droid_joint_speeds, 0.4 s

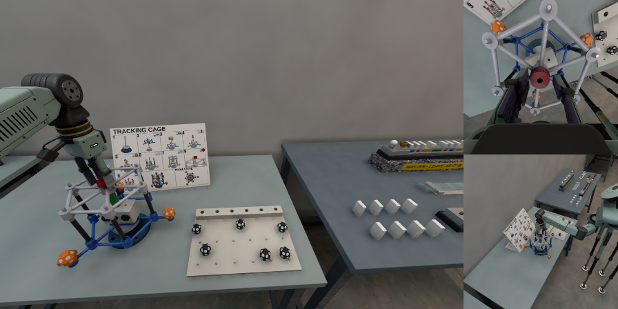R joints -74 117 83 82 64 100 -157, 700 250 248, 0 1 -100, -58 -82 -1, 45. Torso joints 620. Base. Camera 242 -22 581, 81 -21 -55, -25 -97 0

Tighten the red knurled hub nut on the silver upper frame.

[0.00, 0.00, 0.00, 0.00, 0.00, 0.00, 0.00, 0.96, 0.000, 0.000, 0.000, 0.000]
